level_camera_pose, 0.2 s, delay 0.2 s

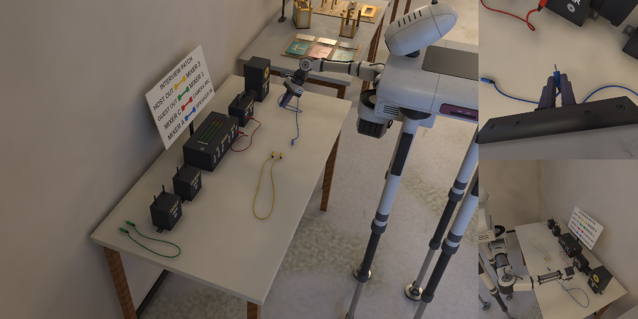R 217 1278 1904, -46 87 -18, -36 0 93, 10. Base. Camera 1361, 0 65 76, 100 0 0
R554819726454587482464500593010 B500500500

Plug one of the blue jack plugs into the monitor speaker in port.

R552821752451587511519499598000
